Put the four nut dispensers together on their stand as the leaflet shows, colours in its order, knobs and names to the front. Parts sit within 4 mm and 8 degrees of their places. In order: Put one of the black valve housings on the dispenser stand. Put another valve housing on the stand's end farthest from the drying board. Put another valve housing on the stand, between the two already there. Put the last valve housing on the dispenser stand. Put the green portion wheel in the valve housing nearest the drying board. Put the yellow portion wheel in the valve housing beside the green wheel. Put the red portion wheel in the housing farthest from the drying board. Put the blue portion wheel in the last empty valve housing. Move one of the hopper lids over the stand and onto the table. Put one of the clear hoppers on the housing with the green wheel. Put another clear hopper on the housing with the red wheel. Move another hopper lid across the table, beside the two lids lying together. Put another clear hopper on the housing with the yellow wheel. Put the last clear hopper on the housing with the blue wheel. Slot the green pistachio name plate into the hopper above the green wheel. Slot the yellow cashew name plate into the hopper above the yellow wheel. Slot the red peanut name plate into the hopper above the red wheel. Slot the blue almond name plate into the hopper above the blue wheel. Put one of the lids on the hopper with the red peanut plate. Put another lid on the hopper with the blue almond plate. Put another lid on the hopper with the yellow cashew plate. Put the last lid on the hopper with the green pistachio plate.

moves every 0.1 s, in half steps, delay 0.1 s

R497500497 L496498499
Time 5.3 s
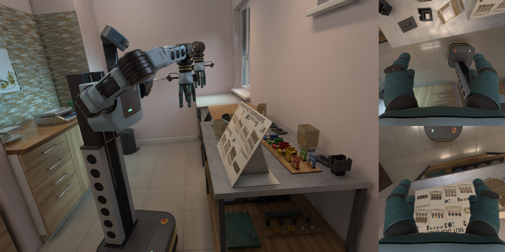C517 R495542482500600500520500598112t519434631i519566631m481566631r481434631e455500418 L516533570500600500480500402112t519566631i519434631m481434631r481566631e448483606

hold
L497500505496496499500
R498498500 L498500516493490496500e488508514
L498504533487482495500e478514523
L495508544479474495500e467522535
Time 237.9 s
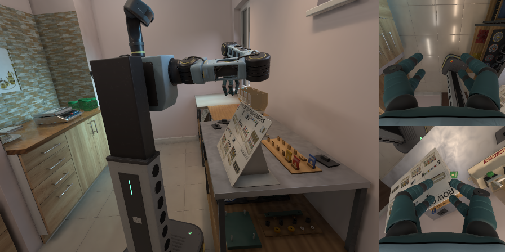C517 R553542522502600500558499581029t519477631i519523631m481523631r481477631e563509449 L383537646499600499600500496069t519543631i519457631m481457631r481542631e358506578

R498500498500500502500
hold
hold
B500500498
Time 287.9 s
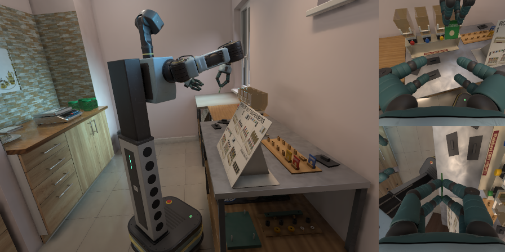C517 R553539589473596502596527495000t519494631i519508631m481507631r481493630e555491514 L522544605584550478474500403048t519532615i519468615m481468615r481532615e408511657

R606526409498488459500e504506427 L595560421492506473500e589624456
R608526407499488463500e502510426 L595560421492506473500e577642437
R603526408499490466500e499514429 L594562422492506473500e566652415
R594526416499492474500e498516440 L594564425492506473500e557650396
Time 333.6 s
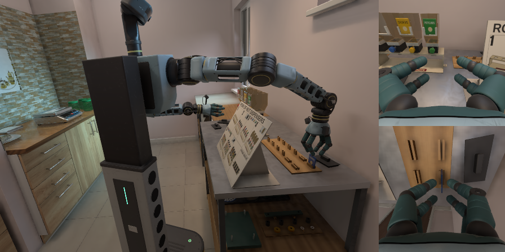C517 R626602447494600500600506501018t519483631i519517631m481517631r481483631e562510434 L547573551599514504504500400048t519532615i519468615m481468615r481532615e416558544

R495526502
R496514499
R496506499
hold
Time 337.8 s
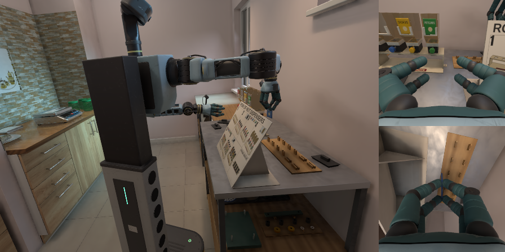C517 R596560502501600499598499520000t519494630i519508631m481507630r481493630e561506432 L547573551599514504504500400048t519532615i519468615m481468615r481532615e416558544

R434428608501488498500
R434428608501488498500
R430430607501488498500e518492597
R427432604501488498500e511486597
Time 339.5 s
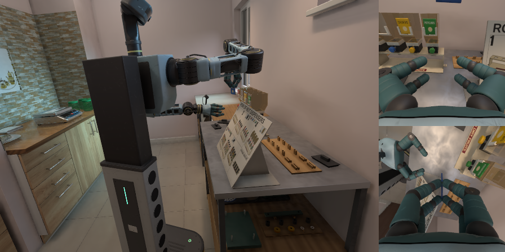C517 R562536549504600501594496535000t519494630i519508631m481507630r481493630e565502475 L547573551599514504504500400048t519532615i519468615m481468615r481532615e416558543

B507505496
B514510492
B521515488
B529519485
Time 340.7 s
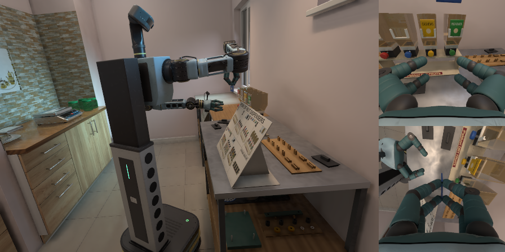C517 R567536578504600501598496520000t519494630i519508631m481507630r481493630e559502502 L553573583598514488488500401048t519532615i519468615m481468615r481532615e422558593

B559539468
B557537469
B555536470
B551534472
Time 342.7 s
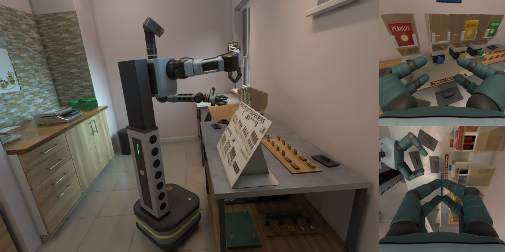C517 R579536612504600500600496500000t519493631i519507631m481507630r481493630e557502541 L567573619594514469468500405048t519532615i519468615m481468615r481532615e442558658

hold
R504508502
R514518500
R528540501
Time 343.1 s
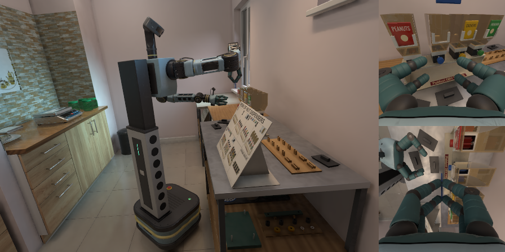C517 R580537612504600500600496500000t519493631i519507631m481507630r481493630e557503541 L567573619594514469468500405048t519532615i519468615m481468615r481532615e442558658

R536556501
R538556501
R534546501500500498500
R526530499
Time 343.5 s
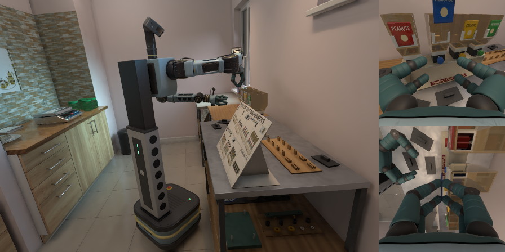C517 R586545612503600499600497500000t519493631i519507631m481507630r481493630e557505542 L567573619594514469468500405048t519532615i519468615m481468615r481532615e442558658

R520520499
R512510500
hold
R500500500
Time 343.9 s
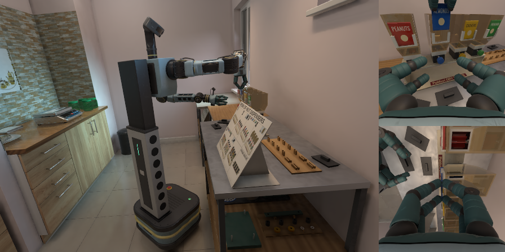C517 R590549612504600499600496500000t519493631i519507631m481507630r481493630e557506543 L567573619594514469468500405048t519532615i519468615m481468615r481532615e442558658

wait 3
R498500500
R500502500
R502502498500500502500
R500504498
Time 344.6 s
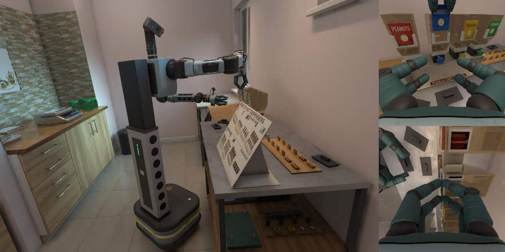C517 R590549612504600500600496500000t519493631i519507631m481507630r481493630e557506543 L567573619594514469468500405048t519532615i519468615m481468615r481532615e442558658

R500504498
R498504500502500502500
R498504500
R498504500500500502500
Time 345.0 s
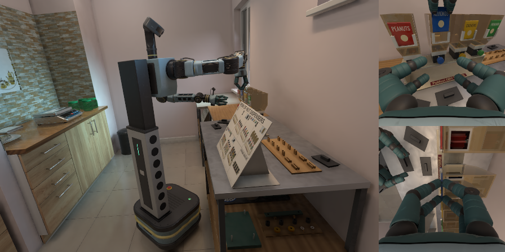C517 R591550612503600500600497500000t519493631i519507631m481507630r481493630e557507543 L567573619594514469468500405048t519532615i519468615m481468615r481532615e442558658

R498502500500500502500
hold
hold
hold
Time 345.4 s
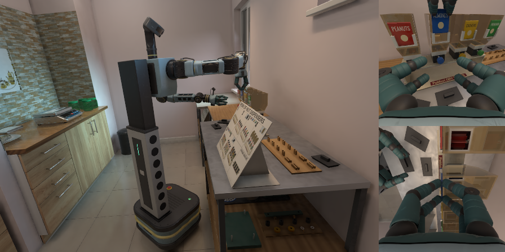C517 R591551612502600500600498500000t519493631i519507631m481507630r481493630e557507543 L567573619594514469468500405048t519532615i519468615m481468615r481532615e442558658

Rt500504498i500493497m500494498r500506498
Rt500501500i500501500m500501500r500501500
Rt500498500i500502500m500502500r500498500
Rt500496500i500504500m500504500r500496500
Rt500493500i500505500m500506500r500493500
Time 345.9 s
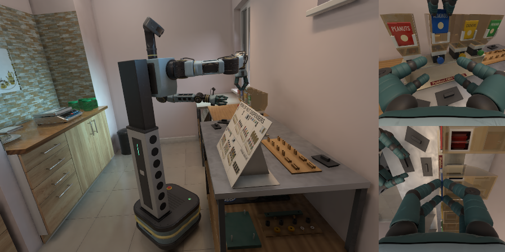C517 R591551612502600500600498500001t519492631i519509631m481509631r481492631e557507543 L567573619594514469468500405048t519532615i519468615m481468615r481532615e442558658

Rt500494500i500505500
Rm500503500r500497500
Rr500499500
hold
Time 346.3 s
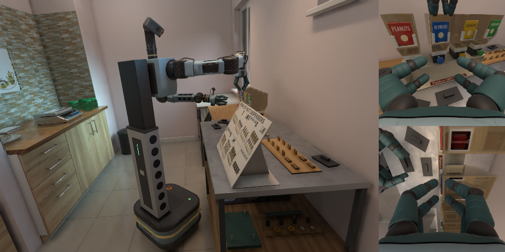C517 R591551612502600500600498500012t519486631i519514631m481514631r481486631e557507543 L567573619594514469468500405048t519532615i519468615m481468615r481532615e442558658

hold
R496486498 L486496508
R492472500498498500500t500494500i500506500m500507500r500493500 L475494521
R468464511496488500500t500492500i500508500m500509500r500491500 L453490544e455510538
R439468524492474500500 L434484564e436512550
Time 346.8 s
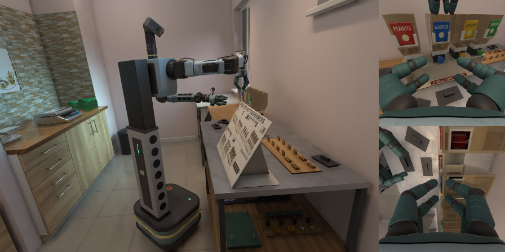C517 R591549612501600500600499500015t519484631i519516631m481515631r481485631e557507543 L565573620594514469468500405048t519532615i519468615m481468615r481532615e440558660

R411492535488460498500 L415480583e416508565
R397522542484448499500i500502500 L403478593e407492579
R403558545482440497500 L399476597
R420582547480436495500 L399478599
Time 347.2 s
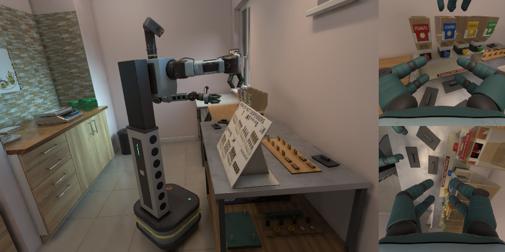C517 R579547616503600495598498519029t519477631i519522631m481523631r481477631e557506547 L553570632594515469469500405048t519532615i519468615m481468615r481532615e427560669

R440602546482436495500e500524558 L399478599
R456612548484436493500 L399478599
R470620545486440490500 L397476600
R480624545486442490500 L397474602
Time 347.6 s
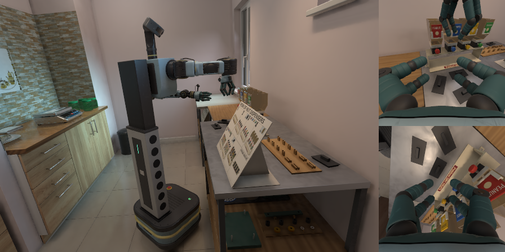C517 R569563624510599486585499553029t519477631i519523631m481523631r481477631e557510555 L537567648594515469469500405048t519532615i519468615m481468615r481532615e411553684

R488630546488446490500 L397476602
R494630546490448488500 L399476601
R496626546494456488500 L403478597
R497616542496462490500 L411478589
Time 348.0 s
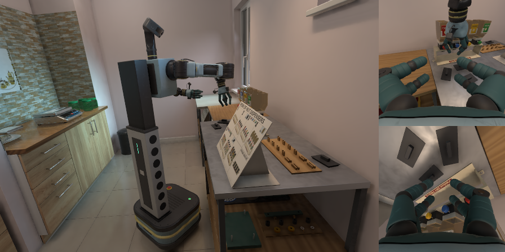C517 R566583632520596482564501577029t519477631i519523631m481523631r481477631e555517566 L521564665594514469469500405048t519532615i519468615m481468615r481532615e397532697

R497590532e478532547 L428482568
R499564522e481524533 L450486548
R500534512502496498500 L471492525
hold
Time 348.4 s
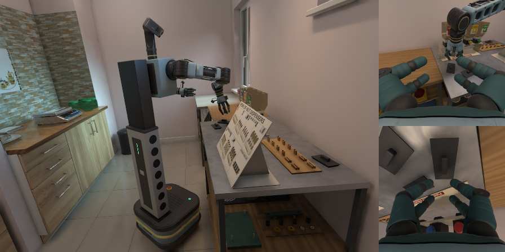C517 R566600638526595483551501586029t519477631i519523631m481523631r481477631e552524574 L508561678594514469469500405048t519532615i519468615m481468615r481532615e388518699

hold
hold
hold
hold
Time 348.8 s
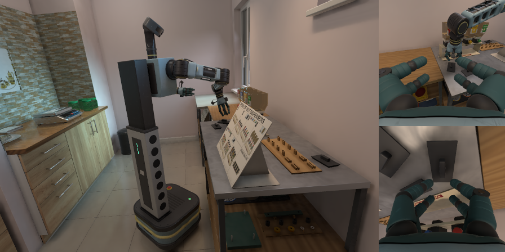C517 R566602639527595484550500586029t519477631i519523631m481523631r481477631e551525575 L507560679594514468468500405048t519532615i519468615m481468615r481532615e387516699

hold
R502500496 L500500496
hold
hold
R500500496 L500498496
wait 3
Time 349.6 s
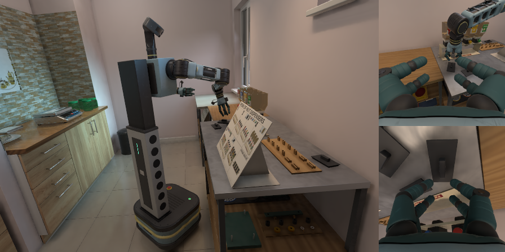C517 R567602639527595484550500586029t519477631i519523631m481523631r481477631e551525575 L507560679594514468468500405048t519532615i519468615m481468615r481532615e388516699

R500512498
R500526500502498500500
R500542500
R500552500t500506500i500494500m500495500r500506500
R500550500t500512500i500488500m500488500r500512500
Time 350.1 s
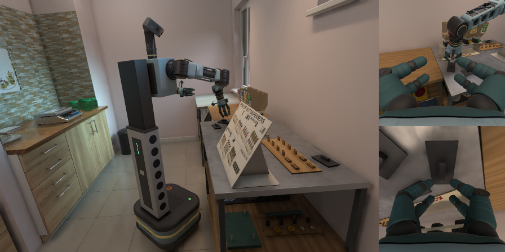C517 R567606639527595484550500587029t519477631i519523631m481523631r481477631e550526575 L507560679594514468468500405048t519532615i519468615m481468615r481532615e388516699

R500540498
R500524498t500504499i500493498m500493498r500507498
Rt500510496i500484493m500485494r500515494
Rt500515493i500477488m500479489r500521489
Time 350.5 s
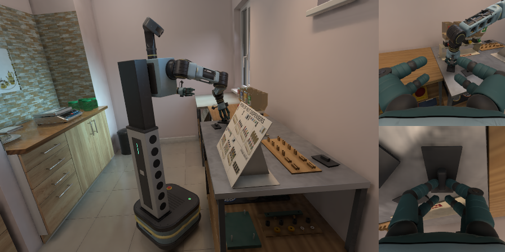C517 R567613639527595485550500587011t519487631i519514631m481513631r481487631e548530577 L507560679594514468468500405048t519532615i519468615m481468615r481532615e388516699

Rt500516493i500476488m500480490r500520490
Rt500516492i500475487m500484491r500516491
hold
Rt500515493
Rm500484491r500516491
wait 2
R498486498
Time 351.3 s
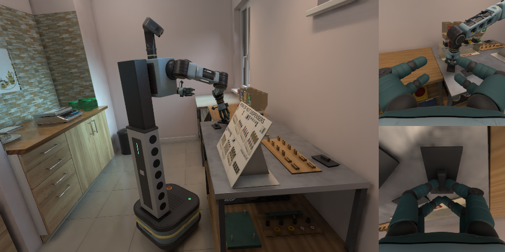C517 R567613639527595485550500587008t519489630i519513630m481505627r481495628e548530577 L507560679594514468468500405048t519532615i519468615m481468615r481532615e388516699

R500470498500498500500
R502436500500496500500
R504408500500492500500e522452485
R506380500500488500500
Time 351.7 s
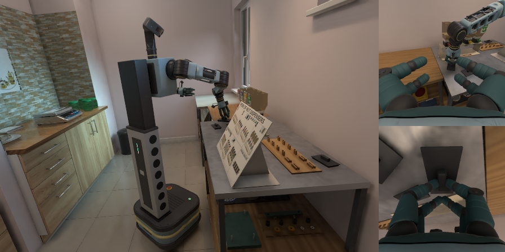C517 R567608639527595486548500588008t519489630i519513630m481505627r481495628e549528576 L507561679594514468468500405048t519532615i519468615m481468615r481532615e388516699

R506366500500486500500
R508356500498484500500
R508354500498482500500
R508352500498480500500
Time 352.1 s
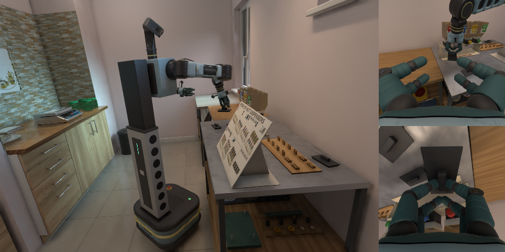C517 R568586640528595488541499591008t519489630i519513630m481505627r481495628e554519571 L507560679594514468468500405048t519532615i519468615m481468615r481532615e388516699

R508352500498480500500e508440490
R512352500498478500500e506436490 Le506496502
R518354499498478500500e502438492 Le502502500
R532360497498476500500e500444494
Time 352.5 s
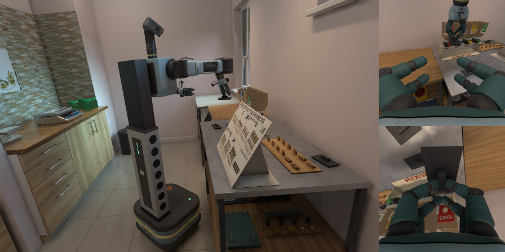C517 R570562640530595491530499595008t519489630i519513630m481505627r481495628e555509568 L507560679594514468468500405048t519532615i519468615m481468615r481532615e388516699

R546370494500474500500e500452490
R564394490500474500500e498458490
R576422487500476500500
R582452485500480498500
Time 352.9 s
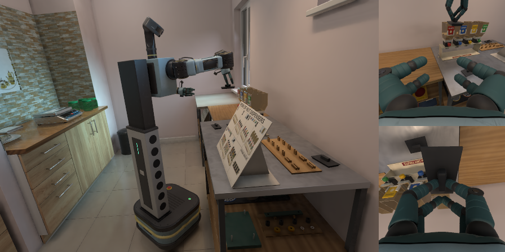C517 R578542639530595496516499599008t519489630i519513630m481505627r481495628e556500566 L507560679594514468468500405048t519532615i519468615m481468615r481532615e387516699

R580474487500482498500
R572492488500486498500
R564502488500490498500
R556508490500492498500
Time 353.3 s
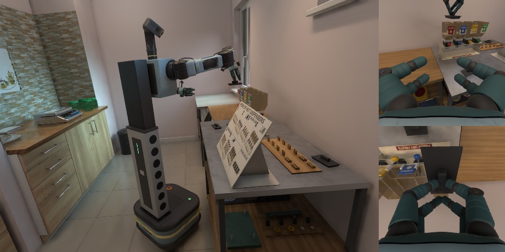C517 R591538638530595499506500600008t519489630i519513630m481505627r481495628e555498565 L507560679594514468468500405048t519532615i519468615m481468615r481532615e387517699

R550510490500494498500
R546512490500494498500
R544512491
R542512491500496500500
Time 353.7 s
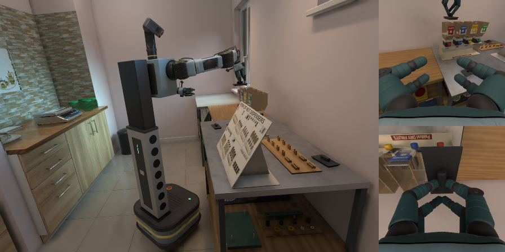C517 R600540636531595499502500600008t519489630i519513630m481505627r481495628e555499566 L507560679594514469468500405048t519532615i519468615m481468615r481532615e387517699

R542512493
R538510493
R532510493
R520506493
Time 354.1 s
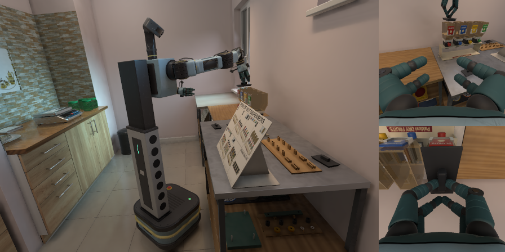C517 R607542635530595500501500600008t519489630i519513630m481505627r481495628e555500568 L507560679594514469468500405048t519532615i519468615m481468615r481532615e387517699

R508502496
hold
hold
hold
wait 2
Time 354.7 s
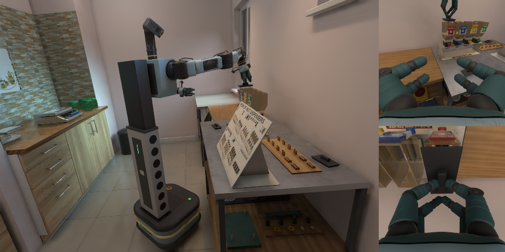C517 R609543635531595500501500600008t519489630i519513630m481505627r481495628e555501568 L507560679594514468468500405048t519532615i519468615m481468615r481532615e387517699

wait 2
R496500498502500498500
R496504498504500498500
R496510498
R498512498
R498514498502500500500
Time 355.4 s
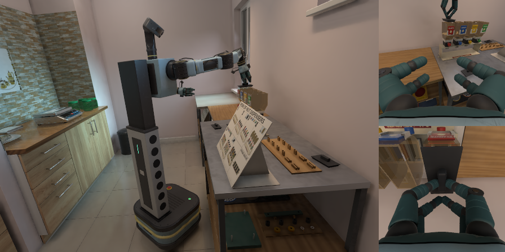C517 R609543635532595501501499600008t519489630i519513630m481505627r481495628e555501567 L507560679594514468468500405048t519532615i519468615m481468615r481532615e387517699

R498514498
R498514498
R498512498
R498510498
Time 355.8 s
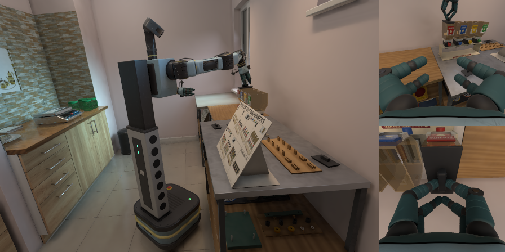C517 R609546635532595502501498600008t519489630i519513630m481505627r481495628e556502567 L507560679594514468468500405048t519532615i519468615m481468615r481532615e387517699

hold
hold
hold
R498498498t500508497i500486494m500492496r500508496
R498496498t500499500i500499500m500501500r500501500
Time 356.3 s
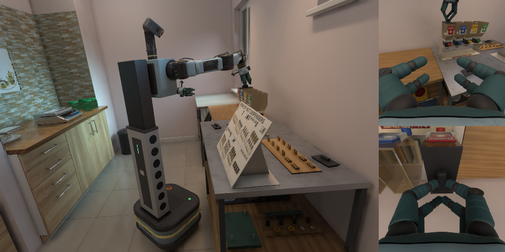C517 R609547635532595502501498600008t519489630i519513630m481505627r481495628e556503566 L507560679594514468468500405048t519532615i519468615m481468615r481532615e387517699

Rt500498500i500502500m500502500r500498500
Rt500496500i500504500m500504500r500496500
Rt500495500i500506500m500507501r500492501
Rt500494500i500506500m500509502r500490502
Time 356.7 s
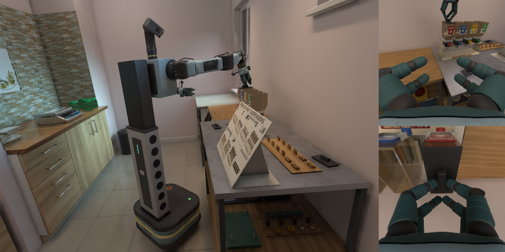C517 R609547635532595502501498600014t519485630i519516631m481509628r481492628e556503566 L507560679594514468468500405048t519532615i519468615m481468615r481532615e387517699

Ri500503500m500509502r500491502
Rm500507502r500493502
R498492498
R498480498t500500501r500497501
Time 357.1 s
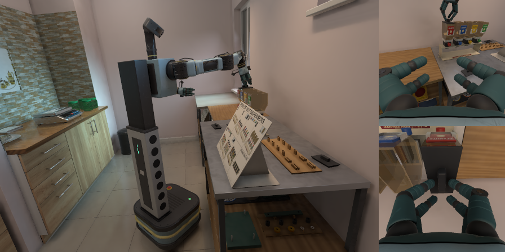C517 R609547635532595502501498600024t519480630i519520631m481518630r481482630e556503566 L507560679594514468468500405048t519532615i519468615m481468615r481532615e387517699

R488466496t500487501i500513501m500514501r500486501e498478498
R470454491500498502500t500483500i500517500m500518500r500482500e499476484
R439460486500498504500t500485500m500516500r500484500
R405484479500496510500
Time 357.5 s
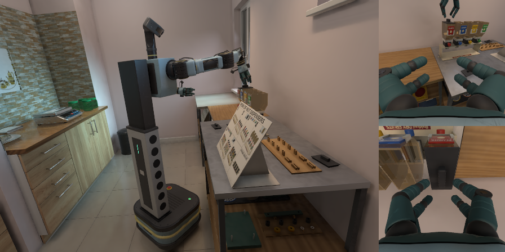C517 R607541635531595502500498600047t519467631i519531631m481531631r481469631e556500566 L507560679594514468468500405048t519532615i519468615m481468615r481532615e387516699

R383514478498494512500i500504500
R375540476499492516500
R379560474497492516500
R389578474497492518500
